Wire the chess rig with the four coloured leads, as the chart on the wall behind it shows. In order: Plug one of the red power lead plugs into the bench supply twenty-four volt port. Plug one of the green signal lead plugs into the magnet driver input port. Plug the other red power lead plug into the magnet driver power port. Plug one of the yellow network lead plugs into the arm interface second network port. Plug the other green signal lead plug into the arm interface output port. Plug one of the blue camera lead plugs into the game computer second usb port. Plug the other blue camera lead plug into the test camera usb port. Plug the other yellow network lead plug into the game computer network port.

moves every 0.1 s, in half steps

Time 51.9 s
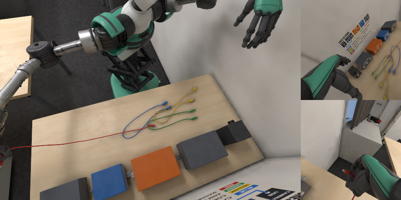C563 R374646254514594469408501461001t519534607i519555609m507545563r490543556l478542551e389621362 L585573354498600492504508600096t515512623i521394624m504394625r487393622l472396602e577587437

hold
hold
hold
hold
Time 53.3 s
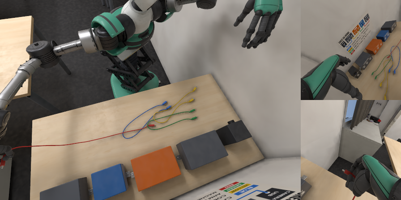C563 R374647254514594469408501461001t518534607i519555609m507545563r490543556l478542551e389621362 L585573354498600492504508600096t515512623i521394624m504394625r487393622l472396602e577587437

R550560501500506500500
R560572503500508500500e500508500
R564582503500510498500e502508496
R566584501500510498500i501494496e506508488
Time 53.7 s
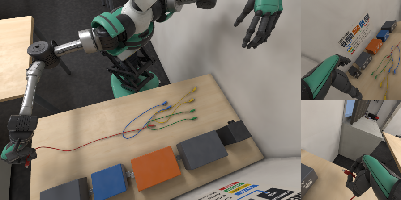C563 R386661254512594468406501466001t518534607i519555609m507545563r490543556l478542551e389623363 L585573354498600492504508600096t515512623i521394624m504394625r487393622l472396602e577587437

R566582501500508500500t500506497e510504478
R566582497500508500500t500507497i502493496e514506474
R558574485
R552566471502504498500
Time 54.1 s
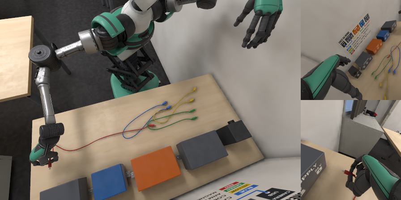C563 R400679252510594467404501472001t518534607i520555609m507545563r490543556l478542551e392624358 L585573354498600492504508600096t515512623i521394624m504394625r487393622l472396602e577587437

R539552467t500508496i501492495
R529536468t500509495i500491494
R514518480t501510495i501490494
Rt501511494i502489493
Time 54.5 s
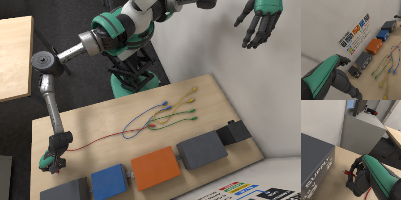C563 R405686247511594468404502473001t518534607i522555609m507545563r490543556l478542551e397623349 L585573354498600492504508600096t515512623i521394624m504394625r487393622l472396602e577587437

Rt500508497i501492495
Rt500505497i497495496
Rt501505498
hold
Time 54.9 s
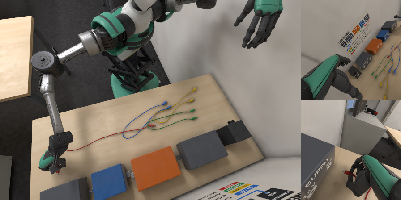C563 R405686247511594468404502473001t517534606i519555608m507545563r490543556l478542551e397623349 L585573354498600492504508600096t515512623i521394624m504394625r487393622l472396602e577587437

R504500490498498500500
R508500472500492500500
R511500462500490500500
R509498462500490500500
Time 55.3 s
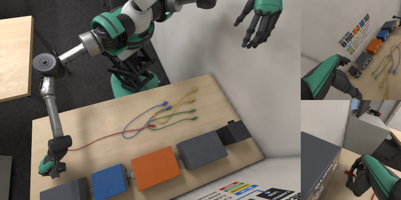C563 R406686242512594469405502468001t518534606i519555608m507545563r490543556l478542551e400623346 L585573354498600492504508600096t515512623i521394624m504394625r487393622l472396602e577587437

R509498468t500506497i501493496
R508498476500496502500t500505498i501494497
R504498486
R500498494
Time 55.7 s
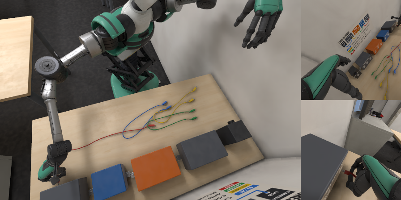C563 R407686237512594469406501465001t517534606i519555608m507545563r490543556l478542551e404623342 L585573354498600492504508600096t515512623i521394624m504394625r487393622l472396602e577587437

hold
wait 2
R500500500500502498500
R500500498
R502498494
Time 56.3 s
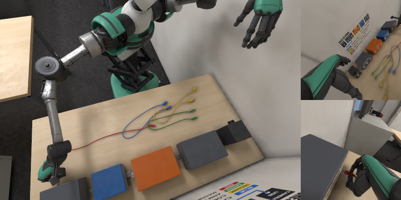C563 R408686237513594469406502466001t517534606i519555608m507545563r490543556l478542551e404623342 L585573354498600492504508600096t515512623i521394624m504394625r487393622l472396602e577587437

R502498494
R502498494
R502500494500502500500
R502500492500506500500
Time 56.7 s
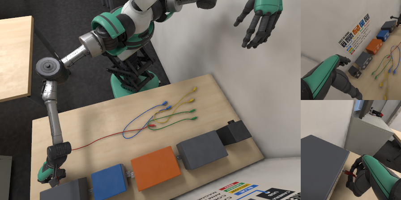C563 R408686236513594469406502467001t517534606i519555608m507545563r490543556l478542551e405623341 L585573354498600492504508600096t515512623i521394624m504394625r487393622l472396602e577587437

R504500492500506500500
R504498494500504500500t502507497i502492495
Rt502508496
Rt503509496i502490494
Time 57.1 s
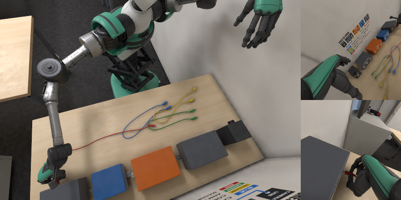C563 R408686235512594469405502470001t516534606i519555609m507545563r490543556l478542551e407623339 L585573354498600492504508600096t515512623i521394624m504394625r487393622l472396602e577587437

Rt503510495i502489493
Rt503511495
hold
hold
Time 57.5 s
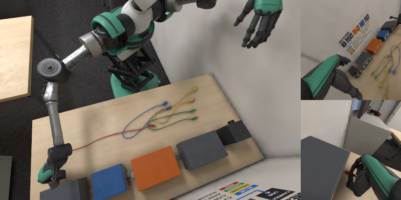C563 R408686235512594469405502470001t516534606i519555608m507545563r490543556l478542551e407623339 L585573354498600492504508600096t515512623i521394624m504394625r487393622l472396602e577587437

R502502494500506500500t504517490i504483488m500500501
R504502490500510500500t504523485i505478483
R506500488500510500500t505524485i505478482
R506500488500508500500
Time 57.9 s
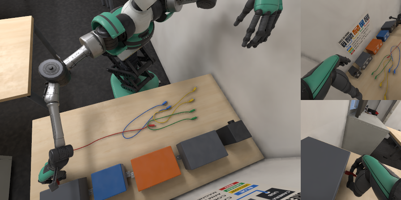C563 R409686235510594468403502474000t516535606i519555609m507545563r490543556l478542551e409623338 L585573354498600492504508600096t515512623i521394624m504394625r487393622l472396602e577587437

R506500486500506500500m500500499
R506502486500504500500i505478482
R506502486
R506502488500502498500
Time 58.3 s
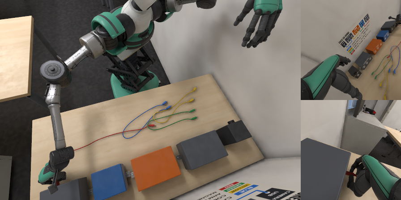C563 R408686234509594468403502477000t514535606i519555609m507545563r490543556l478542551e411623336 L584572354499600492504508600096t515512623i521394624m504394625r487393622l472396602e577587437

hold
hold
hold
R500500496500492500500
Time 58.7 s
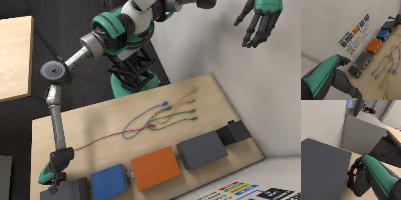C563 R409686233509594468402502478000t515535606i519555608m507545563r490543556l478542551e411623336 L585573354498600492504508600096t515512623i521394624m504394625r487393622l472396602e577587437

R500500500500486500500
R498500502500484500500t507524484
R496498504500488500500
R498498504500492500500
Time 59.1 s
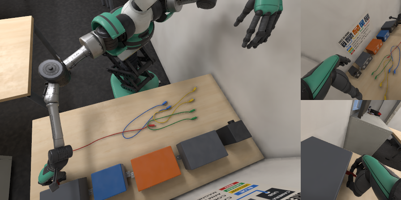C563 R409686234512594469405502469000t517535606i519555608m507545563r490543556l478542551e408623338 L585573354498600492504508600096t515512623i521394624m504394625r487393622l472396602e577587437

Rt505520488i504481486l500500499
Rt504517491i503484489r500501499
Rt504514492i503486490
Rt503511494i502488492
Rt501506497i501494496
R498498500t499500500i500499500r500499500
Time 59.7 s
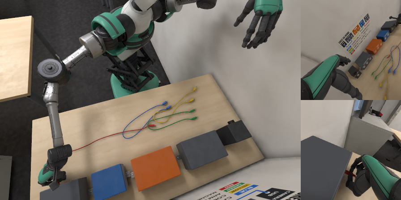C563 R409686234512594469405502468000t518535607i520555609m507545563r490544555l478542550e407623339 L585573354498600492504508600096t515512623i521394624m504394625r487393622l472396602e577587437

Rt499499500i499501500
Rt500499500i500502500
Rt500498499i500502499
Rt500497500i500503500
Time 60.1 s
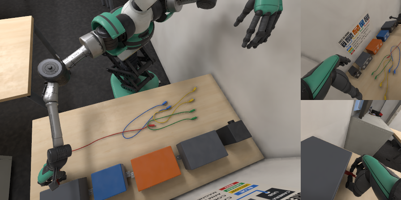C563 R409686234513594469405502468004t518533607i519557609m507545563r490543555l478542550e407623339 L585573354498600492504508600096t515512623i521394624m504394625r487393622l472396602e577587437

R500500500t500492500i499510499m500499504r500500503l500499501
Rt499491501i498509499m500499506r500499503l501498505
Rt500495500r500498507l501498504
R500496502t500502499i499501500m499500506r500499504l501498506
